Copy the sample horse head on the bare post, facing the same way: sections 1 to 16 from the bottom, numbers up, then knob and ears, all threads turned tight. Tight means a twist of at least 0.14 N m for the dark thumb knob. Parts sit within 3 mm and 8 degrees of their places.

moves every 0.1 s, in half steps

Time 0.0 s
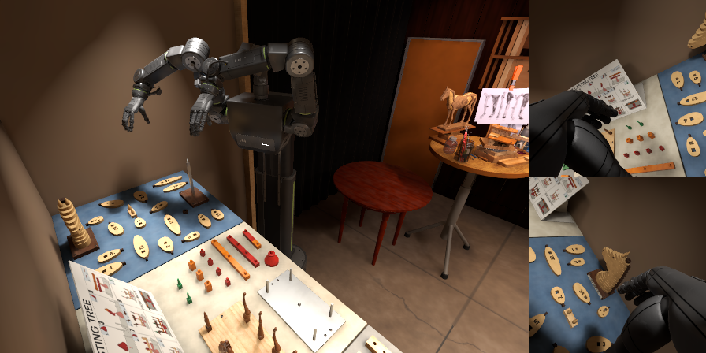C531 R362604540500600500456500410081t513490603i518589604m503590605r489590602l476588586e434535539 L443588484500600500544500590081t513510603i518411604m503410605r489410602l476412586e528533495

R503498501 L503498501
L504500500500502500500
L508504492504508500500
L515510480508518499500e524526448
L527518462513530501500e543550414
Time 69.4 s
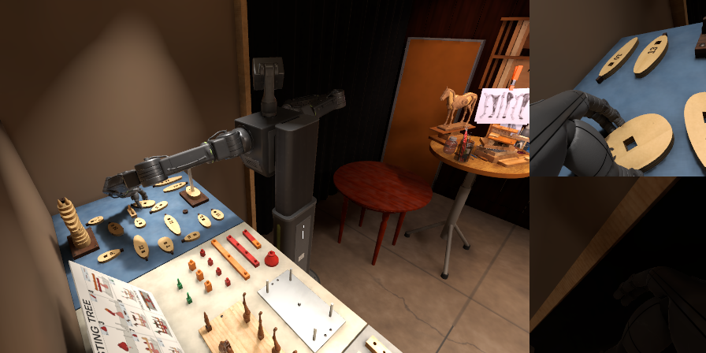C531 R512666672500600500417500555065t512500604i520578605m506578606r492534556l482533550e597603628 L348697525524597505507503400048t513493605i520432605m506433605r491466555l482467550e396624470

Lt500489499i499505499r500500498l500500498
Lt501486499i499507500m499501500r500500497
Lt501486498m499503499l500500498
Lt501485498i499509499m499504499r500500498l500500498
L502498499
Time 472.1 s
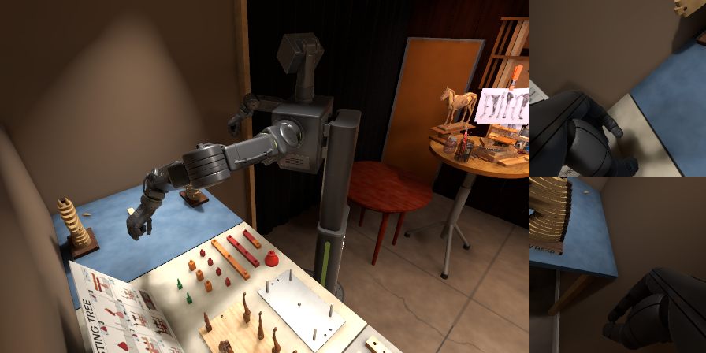C531 R458641599501600501400501499000t513532604i514547605m505536562r492534555l482533550e548615628 L395658426500600500575500566015t513480604i512441605m505464562r492466555l482467550e465580397

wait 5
R503500501
hold
hold
R503498501
R501494497498498501500
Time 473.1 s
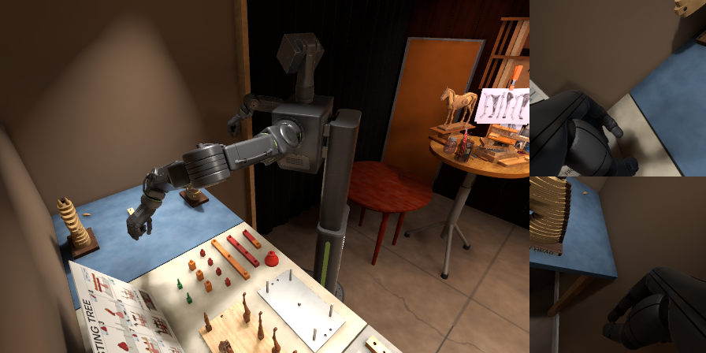C531 R458641599500600500400500499000t513532604i514547605m505536562r492534555l482533550e548615628 L395658426500600500575500566015t513480604i512441605m505464562r492466555l482467550e465580397

R496486491498494501500e489486505
R492476482498488501500e482472508
R487466475501484502500e477454512
R487456471501482502500e472446510
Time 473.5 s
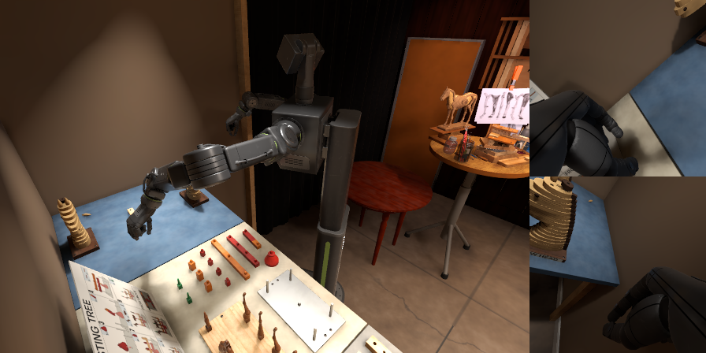C531 R456638596500600500400500493000t513532604i514547605m505536562r492534555l482533550e546612629 L395658426500600500575500566015t513480604i512441605m505464562r492466555l482467550e465580397

R489450470500480500500e474436511
R491444473500480500500e479426511
R496444480500482500500e484420509
R501444487500486500500e492418508
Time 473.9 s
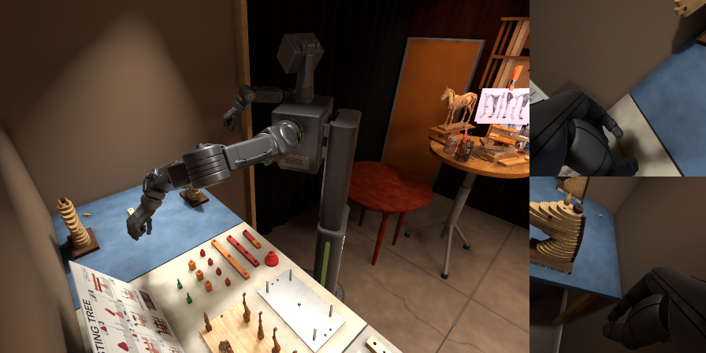C531 R454629591500600501402500482000t513532604i514547605m505536562r492534555l482533550e542601631 L395658426500600500575500566015t513480604i512441605m505464562r492466555l482467550e465580397

R504448494e500428504 Le500500500
R506456499497494499500e504440500
R505464502e504454500
R506474504e506464499
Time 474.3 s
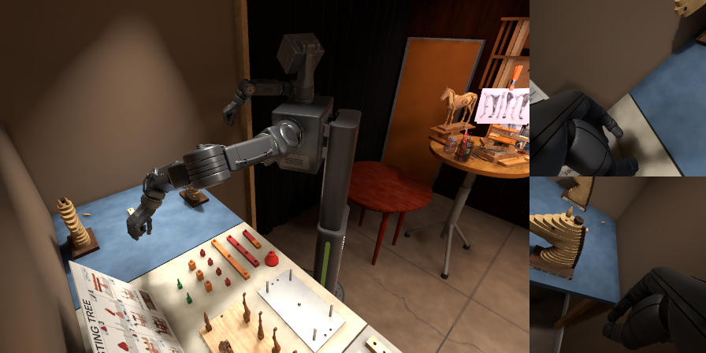C531 R455622591500600500402500479000t513532604i514547605m505536562r492534555l482533550e543590631 L395658426500600500575500566015t513480604i512441605m505464562r492466555l482467550e465580397

hold
hold
hold
hold
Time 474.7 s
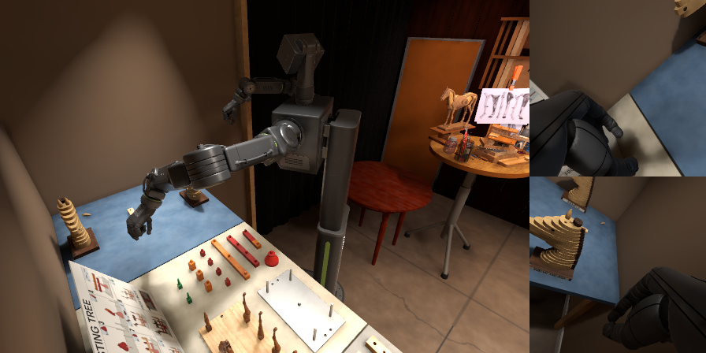C531 R455621591500600500402500479000t513532604i514547605m505536562r492534555l482533550e544587631 L395658426500600500575500566015t513480604i512441605m505464562r492466555l482467550e465580397

L505466517500514500500
L508432538500532500500
L513390564500554500500
L516366587501572502500
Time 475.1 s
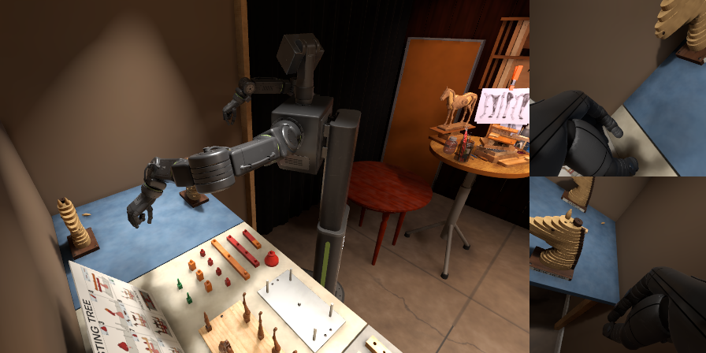C531 R455621591500600500402500479000t513532604i514547605m505536562r492534555l482533550e544587631 L396647433500600500586500551015t513480604i512441605m505464562r492466555l482467550e468581394

L518354603501588502500
L519358616500600500500
L522384626500608500500
L523412634500614500500
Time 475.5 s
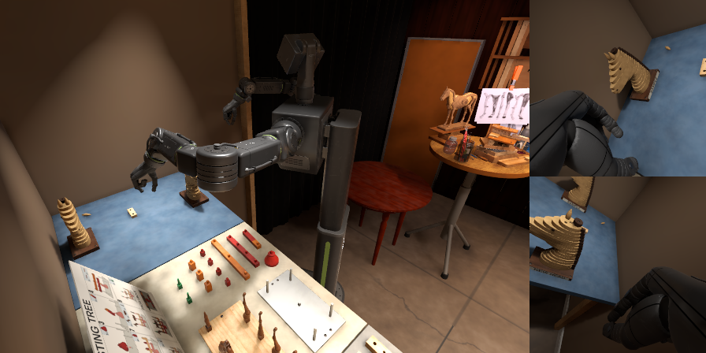C531 R455621591500600500402500479000t513532604i514547605m505536562r492534555l482533550e543587631 L399626451500600499600500499015t513480604i512441605m505464562r492466555l482467550e472578393

L523448638502616499500
L521472635502614499500
L518488618504600500500
L515494596504582500500
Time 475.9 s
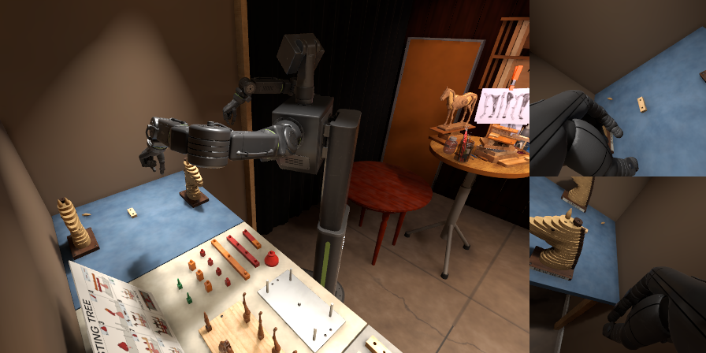C531 R455621591500600500402500479000t513532604i514547605m505536562r492534555l482533550e543587631 L402622472500600498581499442015t513480604i512441605m505464562r492466555l482467550e467567399

L511498561505552502500
L507498532
hold
hold
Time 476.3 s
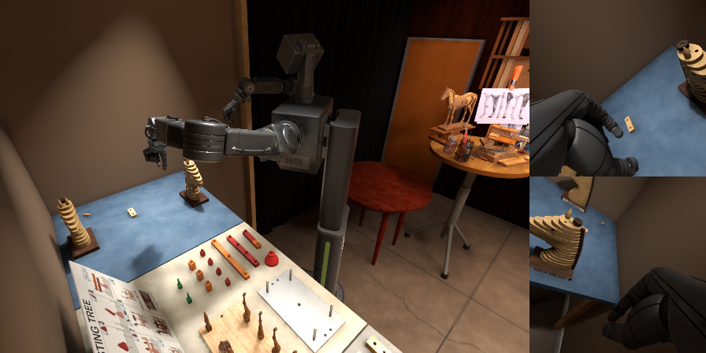C531 R455621591500600500402500479000t513532604i514547605m505536562r492534555l482533550e544587631 L402621478499600500570500429015t513480604i512441605m505464562r492466555l482467550e464566402

hold
hold
B501499504
B504498514
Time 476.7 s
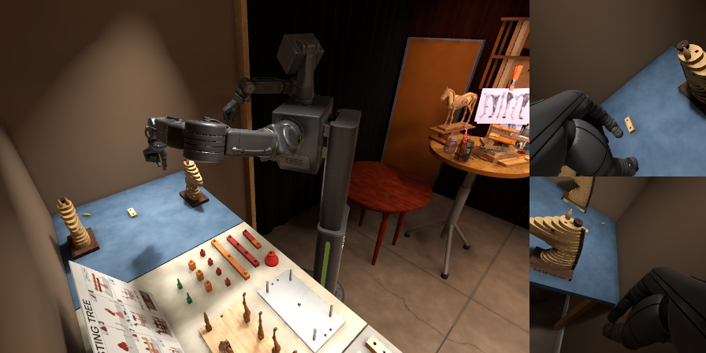C531 R454621591500600500402500478000t513532604i514547605m505536562r492534555l482533550e543587631 L403621477499600500571501430015t513480604i512441605m505464562r492466555l482467550e464566402

B508495529
B512493545
B515491558
R500500500 B518490567
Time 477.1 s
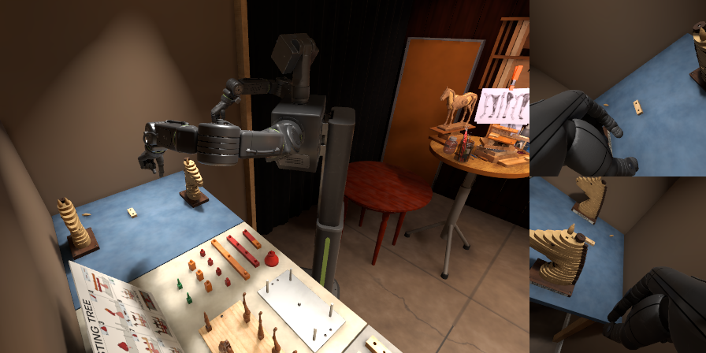C531 R439621582500600500406500465000t513532604i514547605m505536562r492534555l482533550e524587634 L403621462499600500580501440015t513480604i512441605m505464562r492466555l482467550e473566397

B519489573
B520489575
B519490573
B518490566
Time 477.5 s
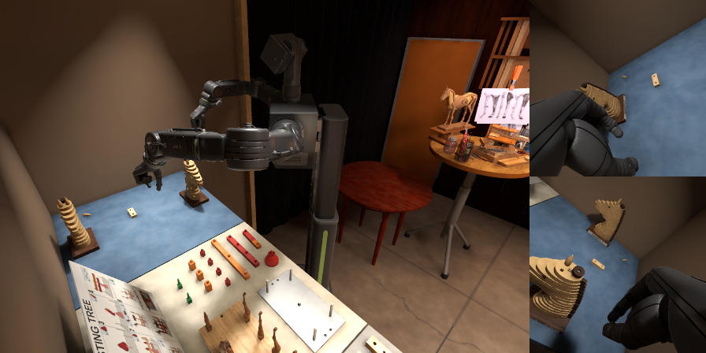C531 R418621565501600500416500446000t513532604i514547605m505536562r492534555l482533550e491587633 L408621440499600500591501458015t513480604i512441605m505464562r492466555l482467550e490566391

B515491557
B512493545
B508496530
B504498514
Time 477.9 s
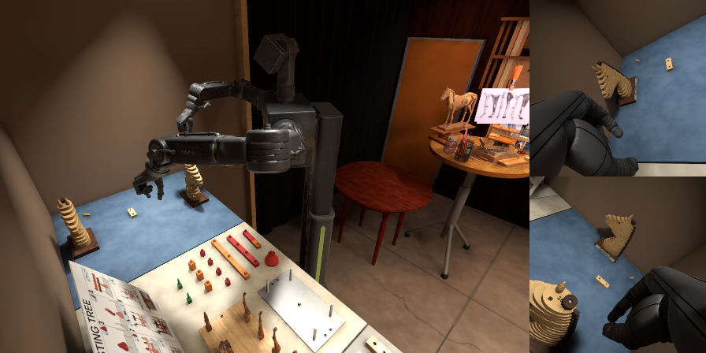C531 R408621553501600500422500437000t513532604i514547605m505536562r492534555l482533550e470587629 L412621428499600500595500469015t513480604i512441605m505464562r492466555l482467550e501566389

B502498510
B503495520
B506490536
B509486551
